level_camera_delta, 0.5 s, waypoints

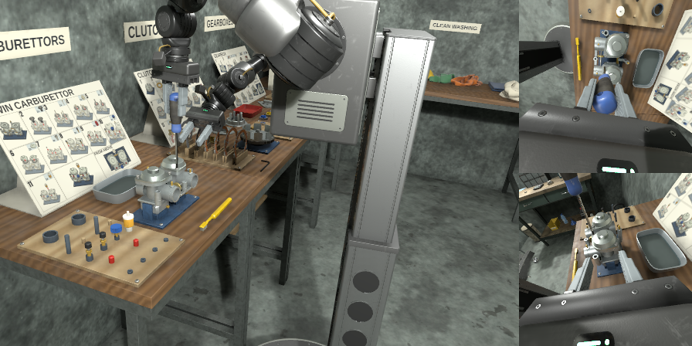R -173 420 1186, -33 42 -84, -93 0 37, 48. L -194 295 1051, -2 100 -4, -88 0 48, 33. Base. Camera 1428, 3 40 92, 100 -6 0

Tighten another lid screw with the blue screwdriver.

R499500500501499501500 L499503504500636500467 B500500500
